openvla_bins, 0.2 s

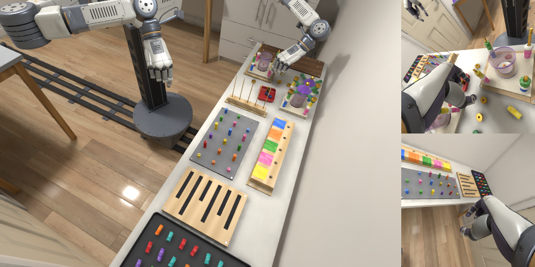R -119 -187 751, -3 58 81, 38 76 -53, 17, tips 15 24 125, 15 69 126, 6 43 74, -10 40 66, -22 39 60. L 366 -290 1011, -4 57 82, 96 -21 20, 22, tips 15 -21 124, 15 -73 126, 6 -43 74, -10 -40 66, -21 -39 60. Base. Camera 1517, 4 -58 -81

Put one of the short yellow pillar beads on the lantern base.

128 128 128 128 128 128 47 128 128 128 128 128 128 128 128 128 128 128 128 128 128 128 149 110 151 129 109 99 58 128 128 128 128 128 128 128 128 128 128 128 128 128 128 128 128 128 128
